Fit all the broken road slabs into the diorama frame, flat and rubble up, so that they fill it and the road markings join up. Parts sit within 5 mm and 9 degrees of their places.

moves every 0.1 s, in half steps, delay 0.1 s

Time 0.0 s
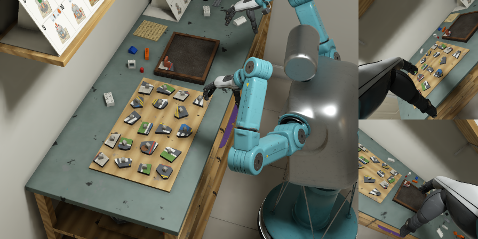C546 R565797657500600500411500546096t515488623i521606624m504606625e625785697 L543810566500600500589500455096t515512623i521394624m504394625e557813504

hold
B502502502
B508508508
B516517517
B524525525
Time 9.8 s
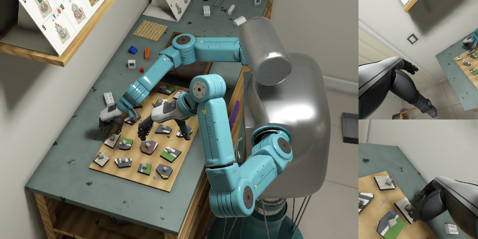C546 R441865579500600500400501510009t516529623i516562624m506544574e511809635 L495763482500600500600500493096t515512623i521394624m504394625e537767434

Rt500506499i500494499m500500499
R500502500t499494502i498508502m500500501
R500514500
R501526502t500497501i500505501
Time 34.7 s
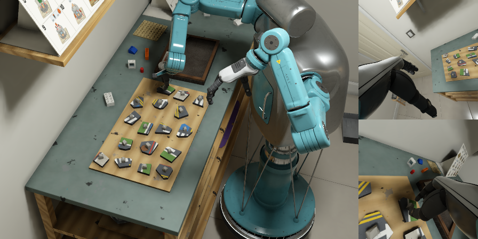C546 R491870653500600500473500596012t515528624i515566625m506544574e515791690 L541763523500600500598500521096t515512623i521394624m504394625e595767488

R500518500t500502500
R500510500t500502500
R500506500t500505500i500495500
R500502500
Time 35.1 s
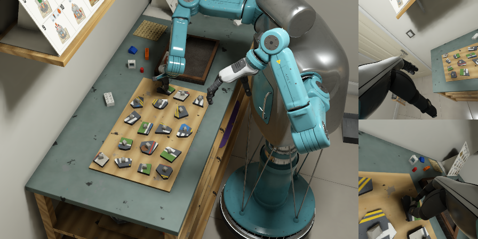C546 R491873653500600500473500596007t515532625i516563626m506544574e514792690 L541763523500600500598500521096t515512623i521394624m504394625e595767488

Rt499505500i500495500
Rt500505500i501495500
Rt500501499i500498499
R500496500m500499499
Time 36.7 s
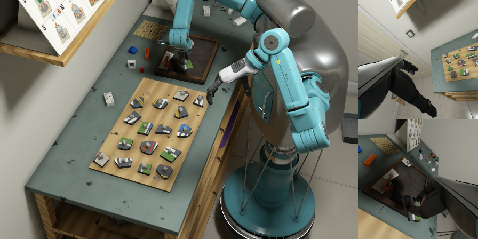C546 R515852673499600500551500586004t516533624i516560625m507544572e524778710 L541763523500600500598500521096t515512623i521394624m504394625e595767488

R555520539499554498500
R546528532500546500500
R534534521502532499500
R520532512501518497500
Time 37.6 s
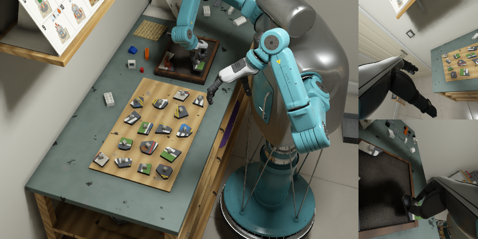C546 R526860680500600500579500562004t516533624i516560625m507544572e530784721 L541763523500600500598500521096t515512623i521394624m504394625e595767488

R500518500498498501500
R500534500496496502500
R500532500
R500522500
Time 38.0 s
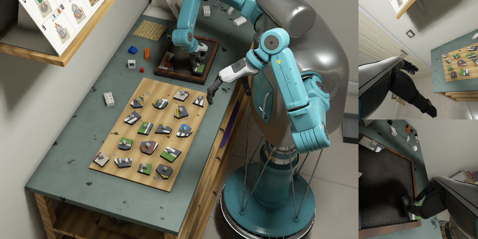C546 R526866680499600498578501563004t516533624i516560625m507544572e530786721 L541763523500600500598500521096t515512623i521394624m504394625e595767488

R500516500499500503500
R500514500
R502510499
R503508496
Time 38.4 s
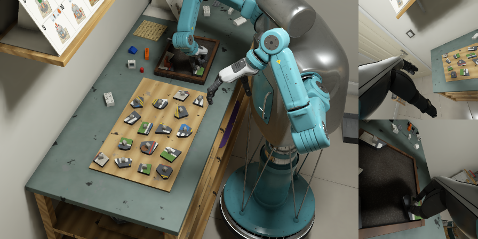C546 R526868680498600498578502563004t516533624i516560625m507544572e529788720 L541763523500600500598500521096t515512623i521394624m504394625e595767488

R504506498
R502506499
Rt499502500
hold
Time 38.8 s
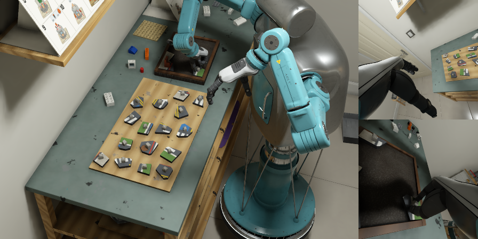C546 R527869679498600498578502563004t515533625i516560625m507544572e529788720 L541763523500600500598500521096t515512623i521394624m504394625e595767488

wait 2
Rt500501499i500499500
Rt500501500
Rt500499500i500501500
Rt500498500
Rt500498500i500502500
Rt500497500i500503500
Rt500497500m500500501
hold
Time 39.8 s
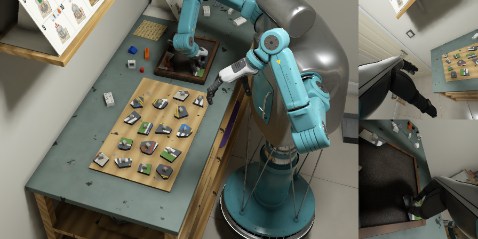C546 R527869679498600498578503563008t515530625i516563625m507544572e529788720 L541763523500600500598500521096t515512623i521394624m504394625e595767488

R500496500t500498500i500502500m500500502
R500478500t500498500i500503500
R496460493500504500500t500498500
R481458460502520499500i499502500
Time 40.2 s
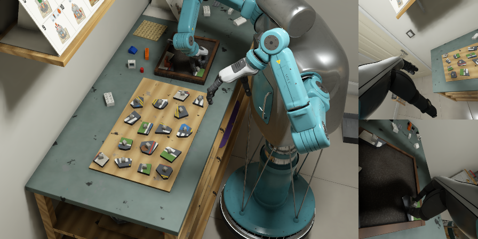C546 R526865679498600498578503562012t515528625i516566625m507544574e530786721 L541763523500600500598500521096t515512623i521394624m504394625e595767488

R464470424502538499500
R451484399501548497500
R449496391501552497500
R453506398501548497500
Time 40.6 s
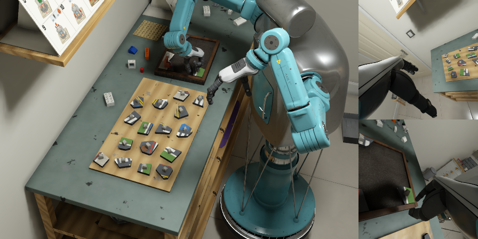C546 R518861663499600500592501539013t515527625i515567625m507544574e521786706 L541763523500600500598500521096t515512623i521394624m504394625e595767488

R459512411500542500500e472514434
R471518436500530500500e482514453
R482522462498518501500e489514470
R492516481498510501500e496510488
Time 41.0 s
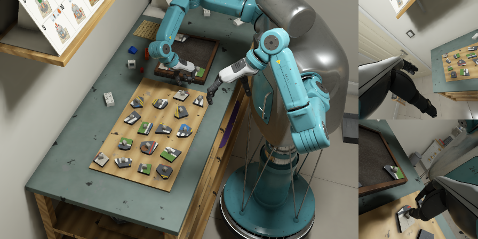C546 R510864645500600500599499512013t515527625i515567625m507544574e516789695 L541763523500600500598500521096t515512623i521394624m504394625e595767488

R497506495e499498494
Re500498500
hold
hold
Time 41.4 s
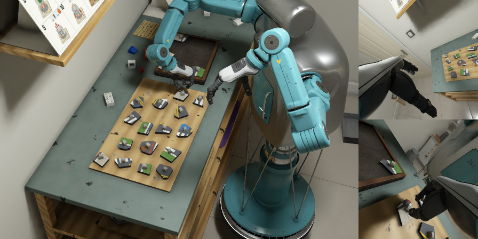C546 R510865644500600500600500510013t515527625i515567625m507544574e516789695 L541763523500600500598500521096t515512623i521394624m504394625e595767488

R498514501
R498530501t500501500
R498534501i500499500
R500526500t500502500i500498500
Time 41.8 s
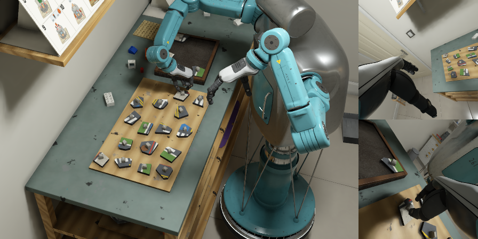C546 R510869645500600500600500510013t515527625i515567625m507544574e515792694 L541763523500600500598500521096t515512623i521394624m504394625e595767488

R500518500t500503500i500499500m500499499
R500512500i500499500m500499500
Rt500505500i500496500
Rt500505500
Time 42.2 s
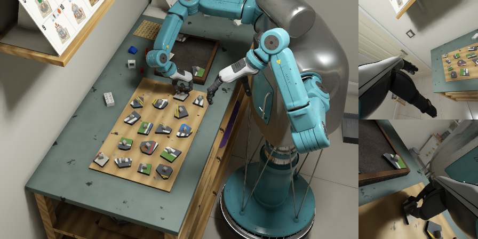C546 R510872645500600500600500510009t515530625i515565625m507543574e515794693 L541763523500600500598500521096t515512623i521394624m504394625e595767488

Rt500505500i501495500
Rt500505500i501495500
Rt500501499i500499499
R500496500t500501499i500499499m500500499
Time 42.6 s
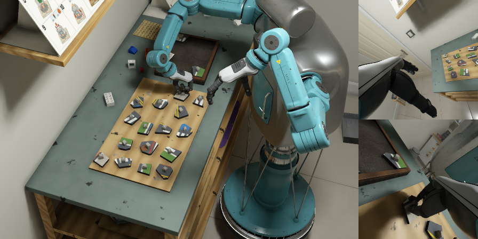C546 R510872645500600500600500510003t515534625i516562626m507543574e515794693 L541763523500600500598500521096t515512623i521394624m504394625e595767488

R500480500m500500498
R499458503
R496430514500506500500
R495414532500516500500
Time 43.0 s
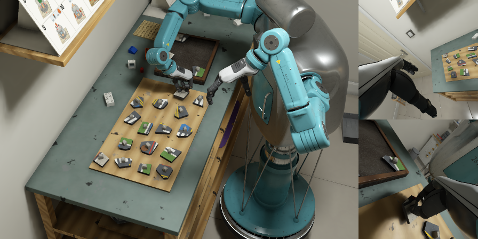C546 R510866645500600500600500509004t515533624i516562625m507543572e516789696 L541763523500600500598500521096t515512623i521394624m504394625e595767488

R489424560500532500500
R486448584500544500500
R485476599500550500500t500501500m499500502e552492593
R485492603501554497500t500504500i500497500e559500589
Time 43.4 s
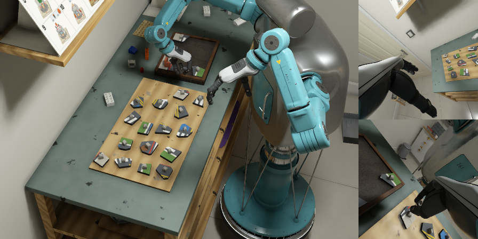C546 R507852659499600500599501484003t515534624i516561625m507543572e525784715 L541763523500600500598500521096t515512623i521394624m504394625e595767488

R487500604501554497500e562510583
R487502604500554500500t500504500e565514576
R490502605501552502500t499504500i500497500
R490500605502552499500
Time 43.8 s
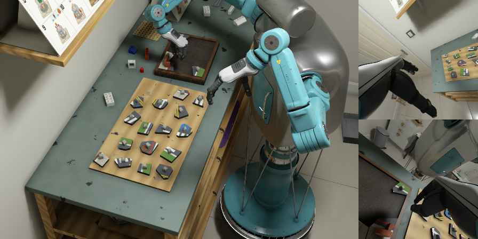C546 R504852685499600499581500442000t515539624i516558625m506543574e540787731 L541763523500600500598500521096t515512623i521394624m504394625e595767488

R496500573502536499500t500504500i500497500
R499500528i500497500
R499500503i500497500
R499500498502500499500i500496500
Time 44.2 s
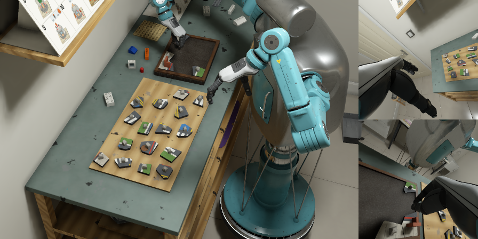C546 R504852694500600500571500430000t515542624i516555625m506543574e546789736 L541763523500600500598500521096t515512623i521394624m504394625e595767488

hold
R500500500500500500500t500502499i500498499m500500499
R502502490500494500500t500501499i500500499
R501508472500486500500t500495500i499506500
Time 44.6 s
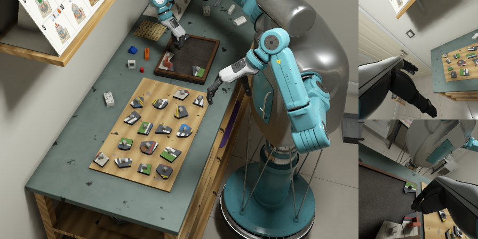C546 R504852694500600500571500430000t515541624i516554626m506543574e545789736 L541763523500600500598500521096t515512623i521394624m504394625e595767488

R502512449500474500500t500488500i499511500m500500501
R504516423500462500500t500486500i499512500
R509514402500452500500
R512508394498446501500
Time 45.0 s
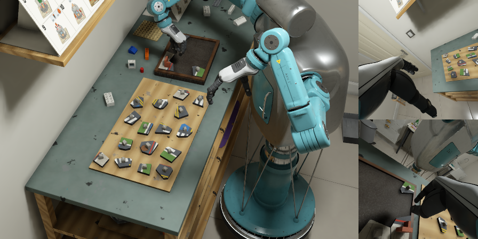C546 R505855681500600501585500447009t515530624i516564625m506543574e535787727 L541763523500600500598500521096t515512623i521394624m504394625e595767488

R513504393498444501500e432488414
R515502392500446500500e436488405
R516512398500450500500e445496405
R517530412498456501500
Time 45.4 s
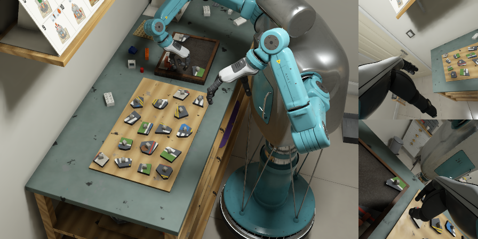C546 R507856658500600501599500486013t515527624i515567625m506543574e521785707 L541763523500600500598500521096t515512623i521394624m504394625e595767488

R512542437498466501500
R506542465500480500500
R504530486
R501514497
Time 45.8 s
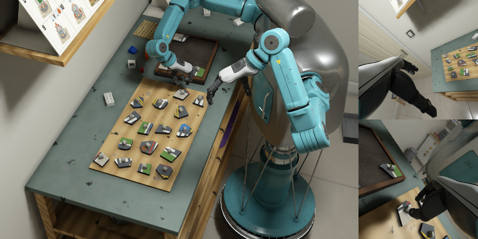C546 R510864646500600501600500507013t515527624i515567625m506543574e516790696 L541763523500600500598500521096t515512623i521394624m504394625e595767488

R500504500498500501500
hold
hold
R500514500
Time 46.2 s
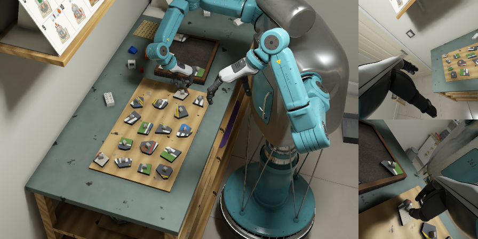C546 R510865646499600500600501507013t515527624i515567625m506543574e516790697 L541763523500600500598500521096t515512623i521394624m504394625e595767488

R500528500
R500532500t500502500i500499500m500500499
R500526500m501500500
R502518499m500500499
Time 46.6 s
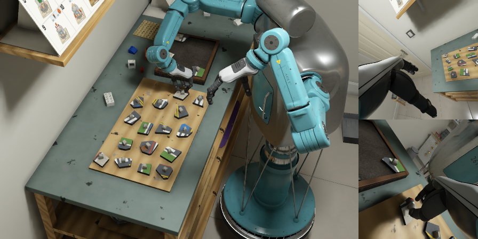C546 R510871646500600500600500507012t515528624i515566625m506543574e516793696 L541763523500600500598500521096t515512623i521394624m504394625e595767488

R500512500i500499500m500500499
Rt500504500i500496500m500500501
R500502500i500496500m500500501
Rt500504500i500496500
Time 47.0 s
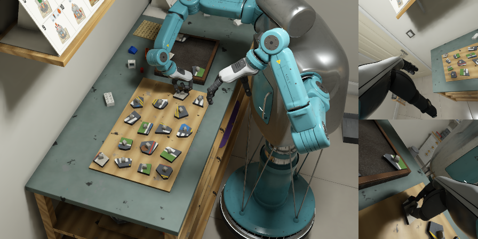C546 R510872646499600500600501507007t515531624i516563625m506543574e516794695 L541763523500600500598500521096t515512623i521394624m504394625e595767488

Rt500504500i500495500
Rt500504500i500495500
Rt500501500i500498500
Ri500499499m500500499
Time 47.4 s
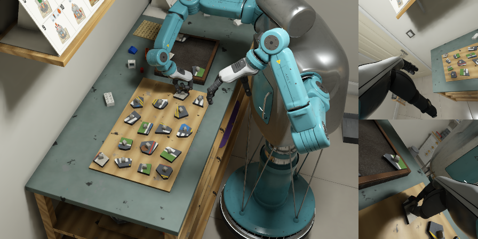C546 R510872646499600500600501507004t515533625i515561626m506543574e516794695 L541763523500600500598500521096t515512623i521394624m504394625e595767488

R500498500m500500498
R500480500t500501499
R499458503499502498500
R496430514499508498500m500500499
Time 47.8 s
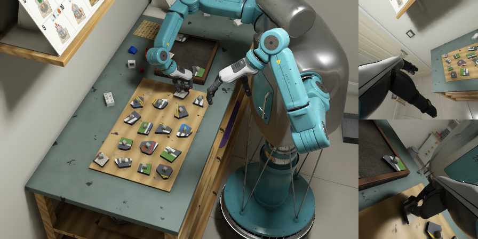C546 R510866647500600500600500506005t515532624i515561625m506543573e516792697 L541763523500600500598500521096t515512623i521394624m504394625e595767488

R494414531500516500500
R490424558500530500500m500500499e531460567
R487448582500542500500e545472585
R484474597500550500500
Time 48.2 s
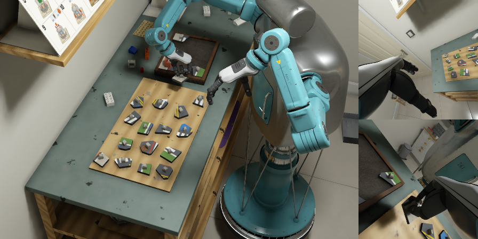C546 R507852660499600499598501481005t515532624i515561625m506544572e523784711 L541763523500600500598500521096t515512623i521394624m504394625e595767488

R484492602500552500500
R486502602502552499500
R486500602502552499500
R489500603500552500500
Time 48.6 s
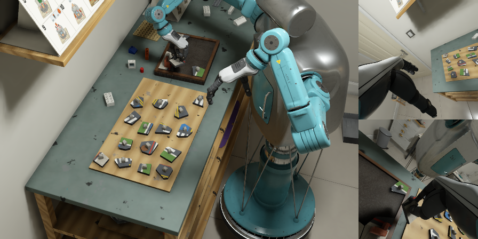C546 R505852680499600500586500449005t515532624i515561625m506544572e537786728 L541763523500600500598500521096t515512623i521394624m504394625e595767488

R493500606500552500500
R493500606502552499500
R495502605502550499500
R497504606500550500500
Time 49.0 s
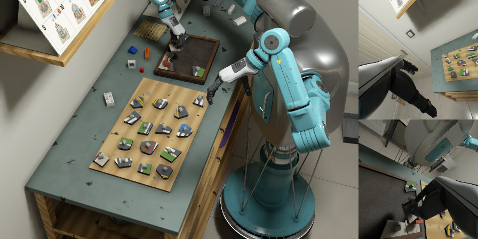C546 R503852703500600500560500420005t515532624i515561625m506544572e551791740 L541763523500600500598500521096t515512623i521394624m504394625e595767488

R500506602500550500500
R501518592502546499500
R503530578502538499500
R501534554502526499500
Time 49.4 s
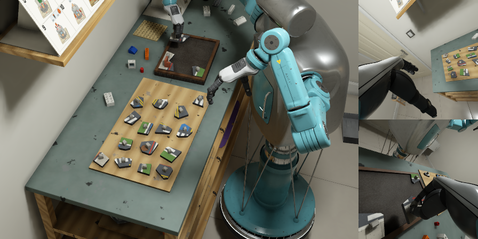C546 R504855722500600500530500405005t515532624i515561625m506544572e561795744 L541763523500600500598500521096t515512623i521394624m504394625e595767488

R502532529501514502500
R500520509
hold
R500500500502500499500
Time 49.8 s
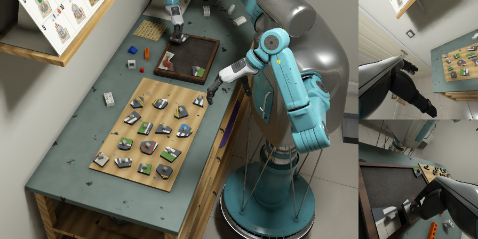C546 R504860726499600500524500403005t515532624i515561625m506544572e562795745 L541763523500600500598500521096t515512623i521394624m504394625e595767488

hold
hold
R499518498496500502500
R499534498492500502500
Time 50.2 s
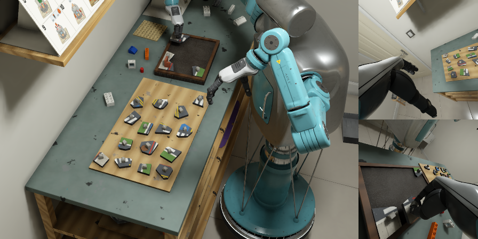C546 R504861726499600499524500403005t515532624i515561625m506544572e562796745 L541763523500600500598500521096t515512623i521394624m504394625e595767488

R500534500
R500524500
R500516500
R500512500
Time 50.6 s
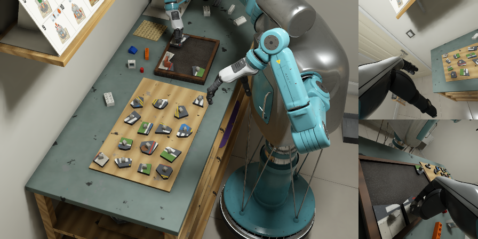C546 R504867726499600497524497403005t515532624i515561625m506544572e560796744 L541763523500600500598500521096t515512623i521394624m504394625e595767488

R499510503
R497508504
R498508501
hold
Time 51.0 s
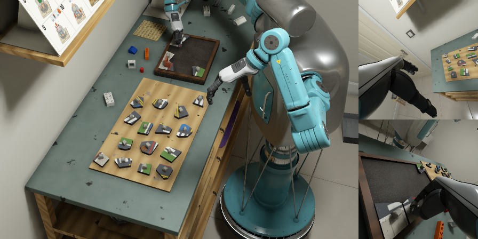C546 R504869726499600497524497403005t515532624i515561625m506544572e559796744 L541763523500600500598500521096t515512623i521394624m504394625e595767488

R500504500
hold
hold
hold
